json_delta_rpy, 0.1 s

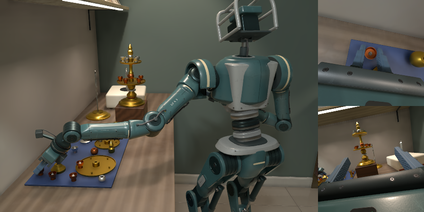R 305 75 212, 46 80 38, 87 -50 1, 110. L -23 907 41, 27 62 -73, 92 -40 0, 28. Base. Camera -1004 775 577, 90 -32 -31, -33 -94 0

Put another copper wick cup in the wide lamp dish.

{"left": {"position": {"x": -0.9, "y": -7.8, "z": 10.9}, "rotation": {"roll": 0.0, "pitch": 0.0, "yaw": -0.2}, "grip": 0.20}}
